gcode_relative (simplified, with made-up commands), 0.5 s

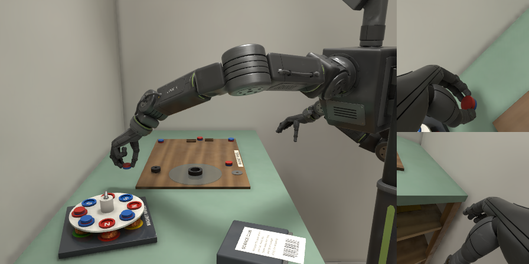R 430 -146 13, 20 29 -93, 98 -5 20, 81, tips 13 -10 103, 18 89 104, 3 90 105, -11 90 102, -24 88 86. L 418 638 82, 1 0 -100, -71 -71 0, 19, tips 12 -22 105, 20 -54 106, 5 -54 106, -8 -36 49, -18 -35 44. Base. Camera -411 1044 430, 75 -61 -27, -63 -77 -1

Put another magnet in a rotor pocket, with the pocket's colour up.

T2 G91 G1 X-72.6 Y76.7 Z-1.3 A0.0 B0.0 C8.3 S5.1
T2 M100 (thumb) 0.0 2.2 0.1
T2 M100 (index) -0.6 -1.3 -0.1
T2 M100 (middle) 0.1 -1.0 0.1
T2 M100 (ring) 0.3 1.1 3.9
T2 M100 (little) 0.2 1.2 3.4
